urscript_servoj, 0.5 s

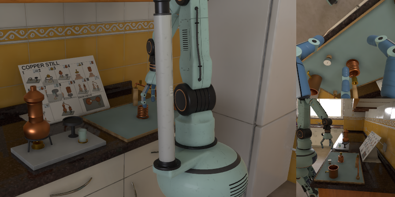R joints 19 -5 138 4 42 -45, 267 -91 137, -1 1 -100, 92 38 0, 93, tips 0 -54 147, 47 27 147, -47 27 147. Torso joints 302. Base. Camera -725 958 630, 67 -68 -31, -70 -71 3
servoj([0.3368, -0.0807, 2.4078, 0.0638, 0.7293, -0.7768])
rq_move(89)
set_thumb([0.000, -0.054, 0.147])
set_index([0.047, 0.027, 0.147])
set_middle([-0.047, 0.027, 0.147])
set_torso([0.302])
set_base([0.000, 0.000, 0.0000])

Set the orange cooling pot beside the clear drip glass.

servoj([0.6120, 0.0822, 2.1517, 0.0745, 0.8185, -1.2067])
rq_move(88)
set_thumb([0.000, -0.055, 0.147])
set_middle([-0.047, 0.027, 0.146])
set_base([0.000, 0.000, -0.0001])
